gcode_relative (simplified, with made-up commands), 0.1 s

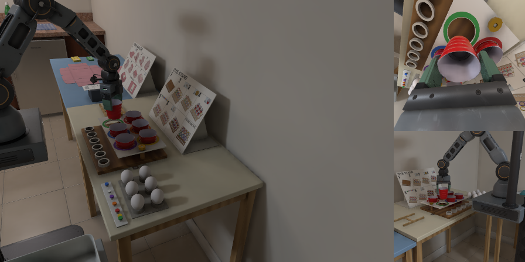R 471 134 167, 0 -1 -100, 71 71 0, 73. Base. Camera 220 -1051 705, 44 75 -49, 88 -48 6

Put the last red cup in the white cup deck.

G91 G1 X-1.2 Y4.1 Z-9.3 A0.0 B0.0 C0.0 S70.2
